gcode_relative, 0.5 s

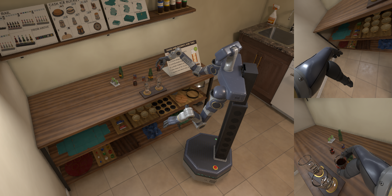R 621 -279 204, 29 60 -74, 90 -44 0, 35, tips 15 21 124, 24 71 125, 6 71 125, -10 43 56, -22 42 51. L 379 311 63, 0 -4 -100, -100 4 -1, 96, tips 15 12 123, 21 -106 124, 4 -106 125, -13 -107 122, -28 -104 102. Base. Camera 263 1383 1328, 21 -71 -67, -97 -26 -3

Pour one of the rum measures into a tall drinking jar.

T1 G91 G1 X0.0 Y1.8 Z0.0 A0.0 B0.0 C0.0 S20.5
